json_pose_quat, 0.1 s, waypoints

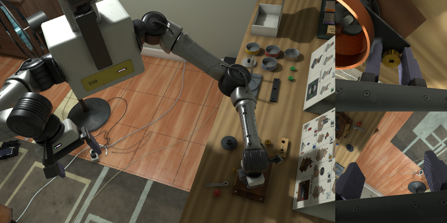R 521 -168 587, 18 19 -96, 4 -98 -18, 94. L 620 315 137, -3 4 -100, 96 -26 -4, 29. Camera 981 -41 1202, -60 17 -78, 42 90 -14
{"right": {"position": [0.521, -0.168, 0.587], "rotation": [0.094, -0.991, -0.011, -0.094], "gripper": 0.094}, "left": {"position": [0.620, 0.315, 0.137], "rotation": [0.025, -0.795, -0.606, 0.000], "gripper": 0.029}}

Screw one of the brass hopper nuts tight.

{"right": {"position": [0.522, -0.168, 0.587], "rotation": [0.094, -0.991, -0.009, -0.094]}, "left": {"position": [0.621, 0.315, 0.137], "rotation": [0.026, -0.693, -0.721, -0.005]}}
